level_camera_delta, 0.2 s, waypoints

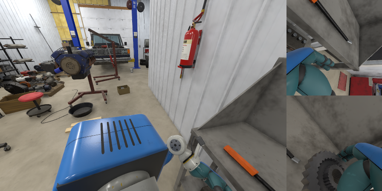R 467 283 -170, 3 100 -4, 94 -2 34, 96, tips 15 -15 121, 22 113 119, 4 112 122. L 249 394 66, 12 -12 -99, -76 -64 -2, 96, tips 15 12 123, 21 -106 124, 4 -106 125. Base. Head 70 28. Camera 1379, 0 47 88, 100 1 0

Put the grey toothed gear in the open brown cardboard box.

R498495502500500499500t499537503i498473506m501480502 L498500501500500500500 B503529543
